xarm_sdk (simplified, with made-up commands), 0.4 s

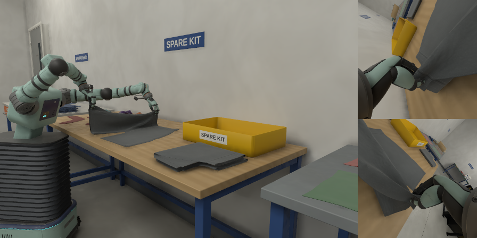R 448 -40 164, 2 -1 -100, 80 -60 2, 0, tips 14 32 104, 19 44 105, 3 45 104. L 804 188 97, 17 19 -97, -74 68 0, 2, tips 14 -32 103, 18 -47 104, 4 -46 105. Base. Camera 1089 -1603 349, -6 98 -16, 100 7 0
right.set_servo_cartesian([447.6, -39.9, 164.2, 178.7, -0.2, 52.8])
right.set_gripper_position(0)
right.move_thumb(13.5, 32.3, 103.9)
right.move_index(18.6, 44.3, 105.5)
right.move_middle(2.8, 45.3, 104.4)
left.set_servo_cartesian([804.4, 188.0, 96.7, 179.7, 14.7, -132.6])
left.set_gripper_position(19)
left.move_thumb(14.5, -32.0, 103.3)
left.move_index(18.5, -47.4, 104.3)
left.move_middle(3.6, -45.5, 105.5)
base.move(0.0, 0.0, 0.0)

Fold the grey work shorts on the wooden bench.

right.set_servo_cartesian([447.3, -39.4, 164.1, 178.6, -0.1, 52.7])
right.move_thumb(15.7, 57.4, 91.8)
right.move_index(15.7, 27.1, 97.1)
right.move_middle(3.7, 37.7, 100.4)
left.set_servo_cartesian([802.9, 188.0, 96.0, 179.8, 14.7, -132.6])
left.set_gripper_position(0)
left.move_thumb(15.6, -55.0, 92.2)
left.move_index(16.5, -33.6, 98.5)
left.move_middle(4.3, -35.8, 100.1)
